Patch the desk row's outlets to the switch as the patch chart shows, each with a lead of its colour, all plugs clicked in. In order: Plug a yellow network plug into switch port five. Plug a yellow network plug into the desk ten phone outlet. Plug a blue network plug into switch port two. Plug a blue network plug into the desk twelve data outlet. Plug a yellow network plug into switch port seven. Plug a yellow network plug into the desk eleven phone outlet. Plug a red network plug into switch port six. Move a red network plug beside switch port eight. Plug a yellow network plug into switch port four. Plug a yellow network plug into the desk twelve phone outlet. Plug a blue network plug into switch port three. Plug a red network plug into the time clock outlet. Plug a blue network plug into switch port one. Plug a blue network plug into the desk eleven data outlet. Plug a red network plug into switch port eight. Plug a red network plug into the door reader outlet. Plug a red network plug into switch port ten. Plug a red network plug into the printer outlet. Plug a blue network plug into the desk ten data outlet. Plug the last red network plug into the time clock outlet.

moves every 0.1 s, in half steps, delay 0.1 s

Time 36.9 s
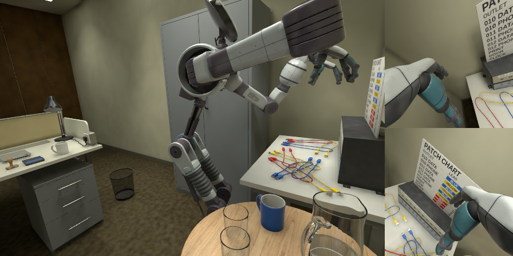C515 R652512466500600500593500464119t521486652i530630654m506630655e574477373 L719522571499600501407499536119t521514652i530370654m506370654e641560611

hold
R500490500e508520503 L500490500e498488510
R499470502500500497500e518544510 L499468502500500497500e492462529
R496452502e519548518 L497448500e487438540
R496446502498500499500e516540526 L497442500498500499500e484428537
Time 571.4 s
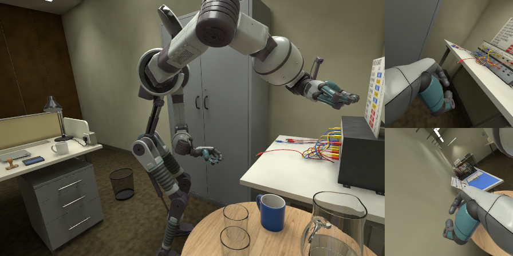C515 R630527402564534431426500432007t524539633i526578635m509554593e530462410 L536627525566550444435499424005t524460633i526423635m508446593e467605646

B514537563
B513536561
B513535558
B512533555
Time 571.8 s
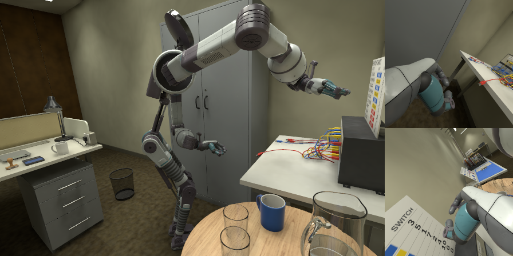C515 R662527455575534444440500420007t524539633i526578635m509554593e563462443 L547627557575550457450499413005t524460633i526423635m508446593e456605663

B511530550
B510526544
B509522538
B508518532
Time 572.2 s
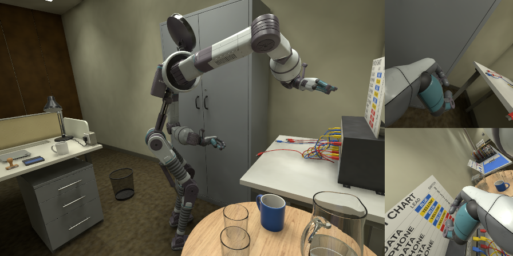C515 R679526497582534455452500412007t524539633i526578635m509554593e582462471 L551627583580550467463499407005t524460633i526423635m508446593e446605675

B506514524
B504510516
B502505508
hold
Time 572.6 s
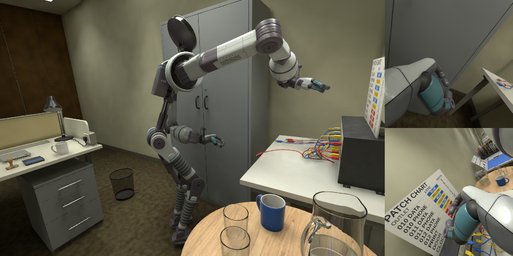C515 R684526514585534459457500410007t524539633i526578635m509554593e589462483 L552627593582550472468499405005t524460633i526423635m508446593e442605679

hold
hold
hold
hold
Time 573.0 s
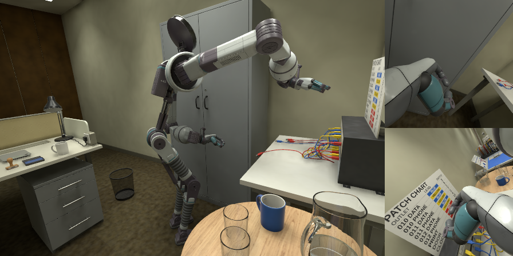C515 R684527513585534460457500410007t524539633i526578635m509554593e589462483 L552627592582550472468500405005t524460633i526423635m508446593e442605678

hold
R500500500
R502502504504500498500
R505504511505502496500
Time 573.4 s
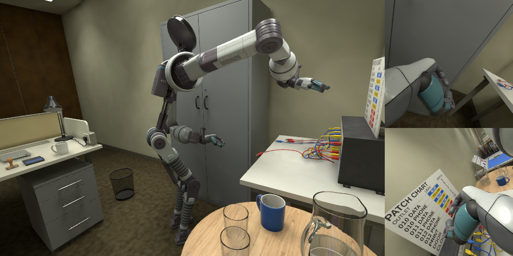C515 R684527514585534460457501410007t524539633i526578635m509554593e589462483 L552627592582550472468500405005t524460633i526423635m508446593e442605679

R506504516509502494500
R507504525512502494500
R509506528514504490500e512514511
R510510534517504490500e512522511 Le500502500
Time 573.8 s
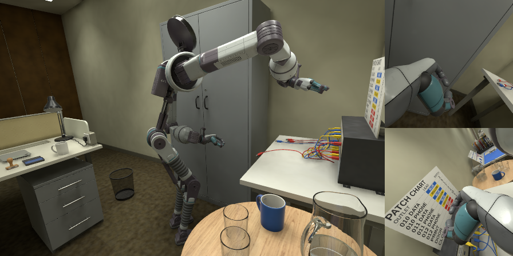C515 R686528518586533461455511411007t524539633i526578635m509554593e591464485 L552627592582550472468499405005t524460633i526423635m508446593e442606679

R511512537520504489500e512522511
R513510541524506487500e512520514
R510516546526508487500e516526519
R510516548529510486500e516530519
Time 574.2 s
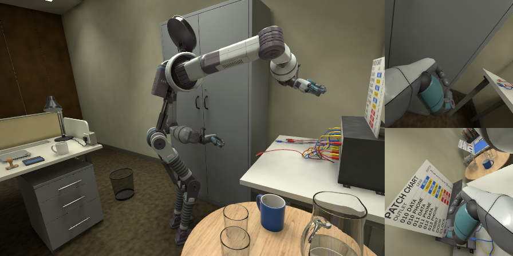C515 R688530527587531462453531417007t524539633i526578635m509554593e594469489 L552627592582550472468500405005t524460633i526423635m508446593e442605679

R509522553532512486500e516534519
R508526555535514485500e518538523
R507526556536516486500e517540521
R504528557538518487500e515544520
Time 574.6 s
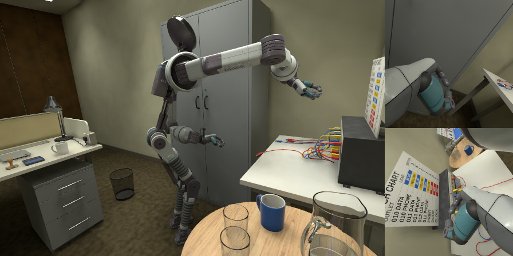C515 R690536539586532460449556434007t524539633i526578635m509554593e598477494 L552627592582550472468500405005t524460633i526423635m508446593e442605679

R502532560541520487500e513546519
R500536559542524488500e514550522
R498540559543528491500e511554520
R494540557545530492500e510556521
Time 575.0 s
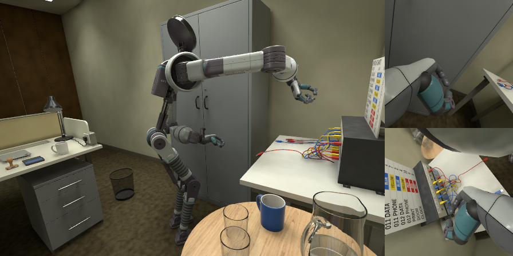C515 R689544552581538455445576466007t524539633i526578635m509554593e602488499 L552627592582550472468500405005t524460633i526423635m508446593e442605679

R492544558545534495500e508558520
R489546554546536498500e506560519
R486550551545538502500e503566517
R485544550547542503500e499564516
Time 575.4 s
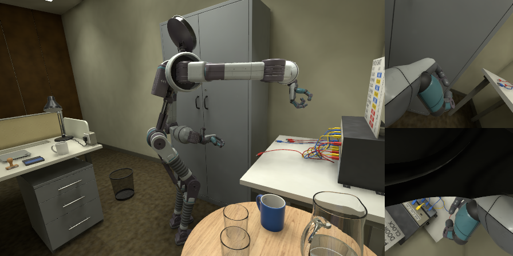C515 R686554564567553449443582510007t524539633i526578635m509554593e603502504 L552627592582550472468500405005t524460633i526423635m508446593e442606679

R484548547544544506500e497566515
R482548543542546510500e494568513
R479550541541548514500e489570512
R480544535540550516500e486566510
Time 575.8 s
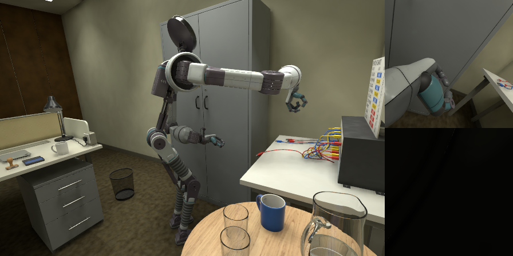C515 R681566574543574449449567554007t524539633i526578635m509554593e602516508 L552627592582550472468500405005t524460633i526423635m508446593e442606679

R481546531539550517500e484568509
R479548527535550520500e481570506
R480542522533550523500e479564505
R482538519532548525500e478562504
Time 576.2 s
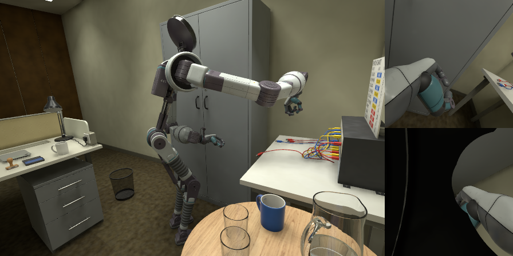C515 R675576581512591460469541586007t524539633i526578635m509554593e598531510 L552627592582550472468499405005t524460633i526423635m508446593e442605679

R484538513529546528500e476562503
R485536507527546528500e474560502
R488534504525544527500e473556501
R487530501524542529500e472550498
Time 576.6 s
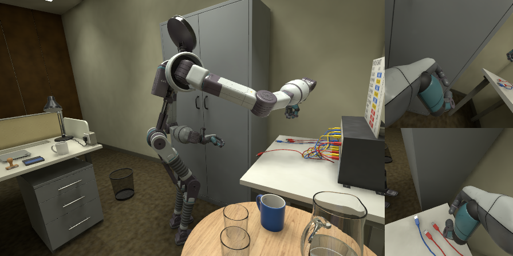C515 R671584584481596482496518598007t524539633i526578635m509554593e593543510 L552627592582550472468499405005t524460633i526423635m508446593e442605679

R488530496521538529500e472548498
R490528493519536528500e472546498
R493526493517532524500e474540499
R495524489516530523500e475536497
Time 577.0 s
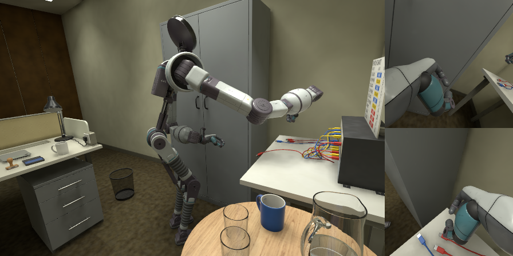C515 R667590584459591504521505598007t524539633i526578635m509554593e587553510 L552627592582550472468500405005t524460633i526423635m508446593e442605679

R495520489514526522500e477532498
R495518489512522521500e480528498
R497514491510520517500e482522497
R497516491507516515500e484520499
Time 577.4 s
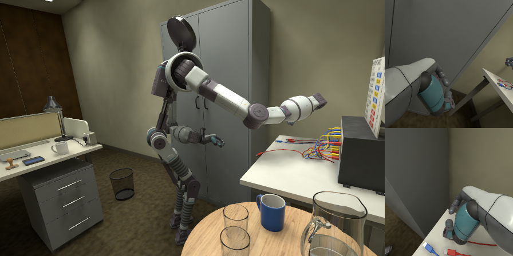C515 R666593582447582521538500593007t524539633i526578635m509554593e583559510 L552627592582550472468499405005t524460633i526423635m508446593e442605679

R499510492506512512500e488514499
R497510493504508508500e491512499
R500504497502504504500
R498500499500502503500
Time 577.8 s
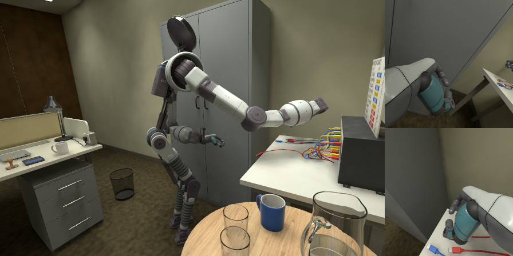C515 R666595581444578528544500590007t524539633i526578635m509554593e581562510 L552627592582550472468500405005t524460633i526423635m508446593e442605679

hold
R500500500
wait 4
R500500497
hold
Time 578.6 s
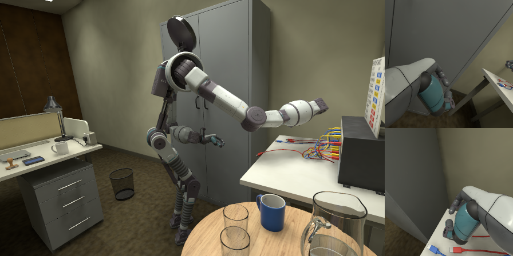C515 R665595581443578528544500590007t524539633i526578635m509554593e581562510 L552627592582550472468499405005t524460633i526423635m508446593e442605679

hold
hold
R508530496498500499500
R516560491497500500500
